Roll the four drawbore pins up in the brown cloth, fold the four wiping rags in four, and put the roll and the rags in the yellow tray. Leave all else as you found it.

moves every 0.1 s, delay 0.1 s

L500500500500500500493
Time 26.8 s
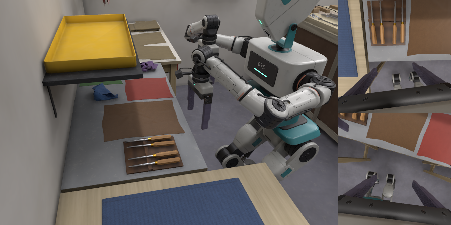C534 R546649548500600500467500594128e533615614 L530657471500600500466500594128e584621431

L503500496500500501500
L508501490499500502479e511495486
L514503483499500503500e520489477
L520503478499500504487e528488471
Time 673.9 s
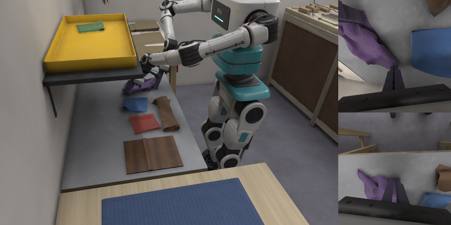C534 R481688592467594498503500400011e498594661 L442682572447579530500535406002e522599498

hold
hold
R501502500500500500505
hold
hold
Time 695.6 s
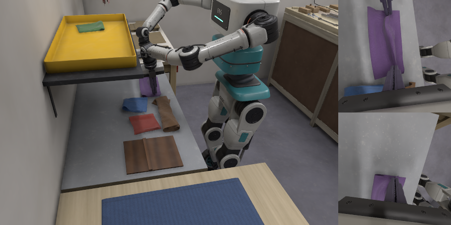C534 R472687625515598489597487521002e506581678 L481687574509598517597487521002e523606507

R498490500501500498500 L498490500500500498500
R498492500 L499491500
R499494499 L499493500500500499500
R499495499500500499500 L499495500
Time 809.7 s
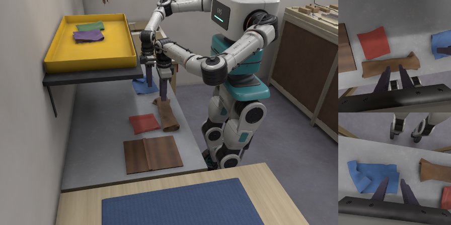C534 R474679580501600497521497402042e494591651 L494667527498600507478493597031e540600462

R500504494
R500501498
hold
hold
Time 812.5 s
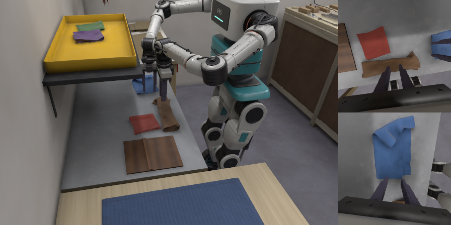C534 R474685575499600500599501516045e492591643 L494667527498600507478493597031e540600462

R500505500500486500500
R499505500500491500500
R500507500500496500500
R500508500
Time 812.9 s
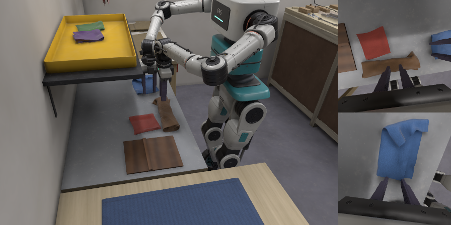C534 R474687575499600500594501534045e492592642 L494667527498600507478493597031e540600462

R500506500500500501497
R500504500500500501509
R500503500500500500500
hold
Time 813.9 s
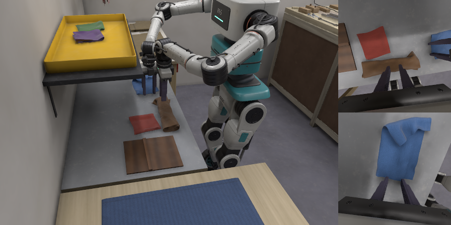C534 R474689575499600500594501534045e492593641 L494667527498600507478493597031e540600462

R497502499499500500490
R497502499499500500490
R497502499500500500494
R497502499
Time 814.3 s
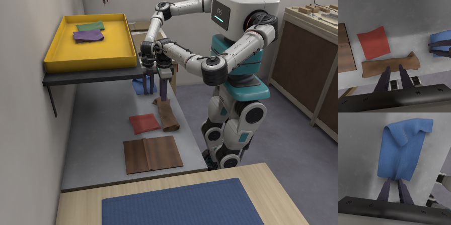C534 R472689574499600500594501535025e492593641 L494667527498600507478493597031e540600462

R497502499500500501495
R496502499
R497502499500500500494
R497502499
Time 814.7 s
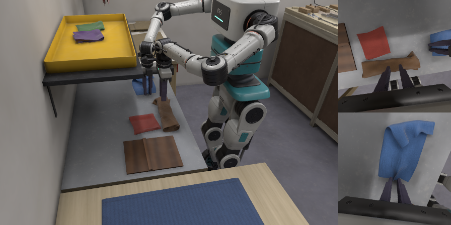C534 R471689574498600500594501535017e492593640 L494667527498600507478493597031e540600462

R497502500
hold
hold
hold
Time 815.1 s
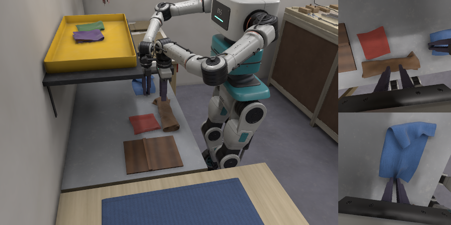C534 R470689573498600500594501535011e492593639 L494667527498600507478493597031e540600462

R500501500500501500503
R500499501500501500505
R500498502
R499497503
R499498504
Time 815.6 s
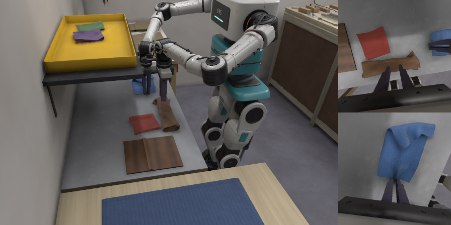C534 R470689574498600501594501534016e492593640 L494667527498600507478493597031e540600462

R499499505
R498499506
R497499506
R498500505
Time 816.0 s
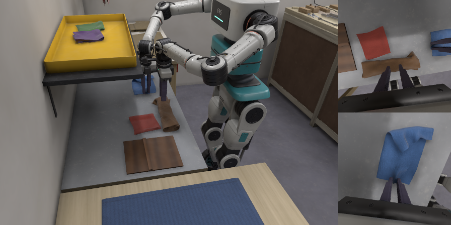C534 R469688576498600500594501534016e492592642 L494667527498600507478493597031e540600462

R498500504
R499500503
hold
hold
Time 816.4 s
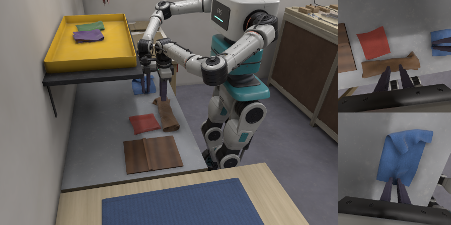C534 R469688578499600500594501534016e492592643 L494667527498600507478493597031e540600462

hold
R500500500500500500492
R500500500500500500492
R500500500500500500492
hold
R500500500500500500493
hold
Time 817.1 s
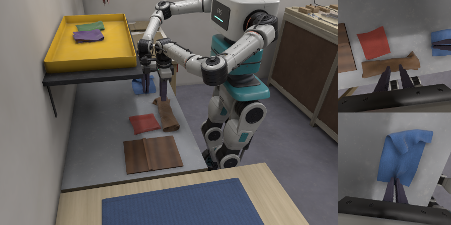C534 R468688578498600500594501534007e492592643 L494667527498600507478493597031e540600462

hold
R500500500500500500495
hold
hold
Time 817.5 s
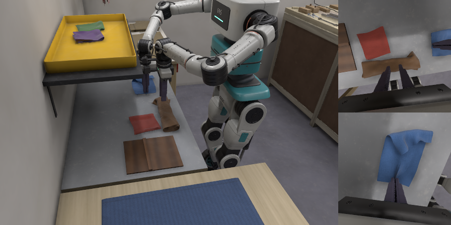C534 R468688578498600500594501534002e492592643 L494667527498600507478493597031e540600462

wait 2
R500499500
R500497500
R500495500
R500494500
R500493500
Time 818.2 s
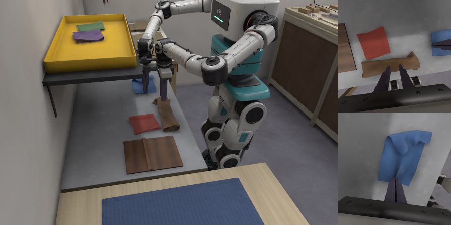C534 R469687578498600500594501534002e492591644 L494667527498600507478493597031e540600462

R500493500
R500495500
R500497500
hold
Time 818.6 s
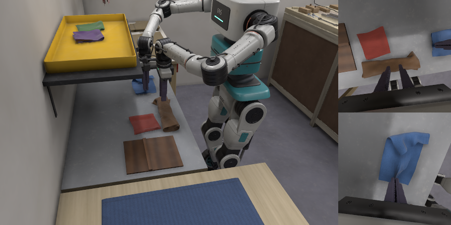C534 R468684578498600500594501534002e492590644 L494667527498600507478493597031e540600462

hold
hold
R500499501497500500500 L500500501500500500503
R499498502493500499500 L499500503500500500505
R499496503490501498500 L498500507499500501500
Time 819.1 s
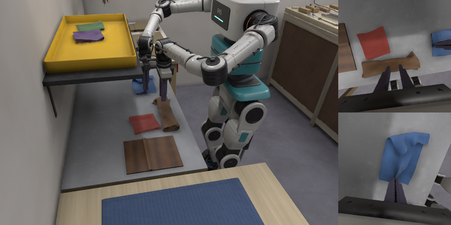C534 R469683578498600499594502534002e492590645 L494667527498600507478493597031e540600462

R499496503488501498500 L497500509499500501503
R499496504487501498500 L498500510499500501500
R499496504487501498500 L497500511499500501500
R498496504487501498500 L496500513499500501500
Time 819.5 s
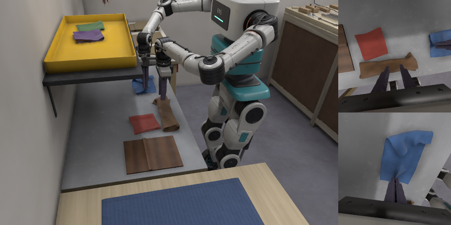C534 R468682579501599484594505533002e496591657 L493667530497600506478494597038e538600465

R498496504487501498500 L496500513499500501504
R498497505487501498500 L496500514499500502500
R498498505487501498500 L496500515e491497512
R498498505487501498500 L496500516499500501500
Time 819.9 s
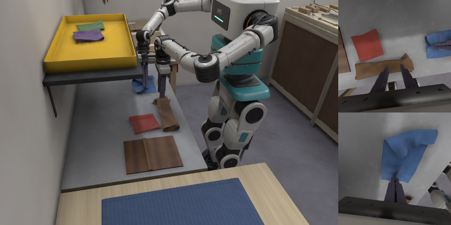C534 R467680581504593463595508530002e501594667 L491667537495600504478495598042e534601470

R497498505487501497500 L495500517499500502500
R496498506487501496500 L495501519
R494499508488501496500 L494501522499500502500
R493499508488501496500 L494502525
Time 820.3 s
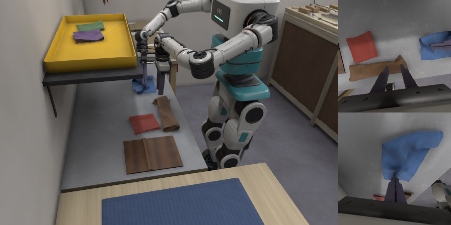C534 R466679584507584446596509527002e507597674 L489667544493600502479496598042e530600477

R492499508487501495500 L493503526499500502500
R493499508487501495500 L493504526499500502500
R493499507488501496500 L492504526499500502500
R494498505488501496500 L492505526499500502500
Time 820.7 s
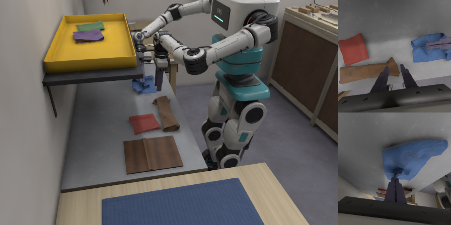C534 R463679587512571431597507524002e510603676 L486669555490600500479498598042e525601488

R495498503488501496500 L493505525499500502500
R497498501490501497500 L493506523499500502500
R499498500493500498500 L494507522e495499523
R500499500497500499500 L494509521
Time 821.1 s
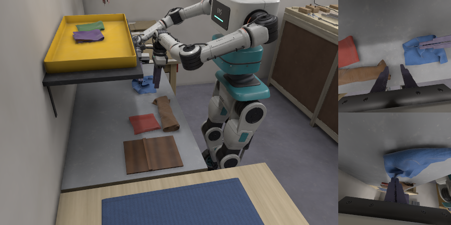C534 R461678589514559420597505522002e512609675 L483671565488599499479499598042e523602499

R500500500 L494511520
L495514519
L495515518
L495517517
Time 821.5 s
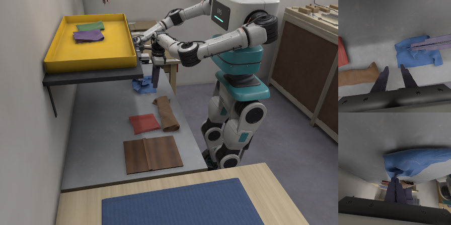C534 R461677589515555418598505521002e512610674 L480676575488599498478499598042e522604509

L495518517
L496515513
L497511509
L498505504
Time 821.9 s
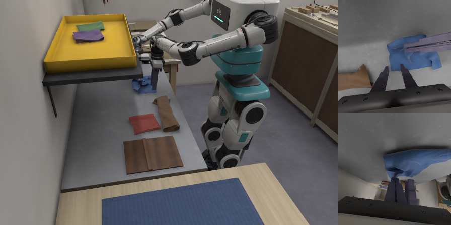C534 R461678589515555418598505521002e512610674 L478683582488599498479499598042e523607518

hold
L500500500
hold
hold
L500502501
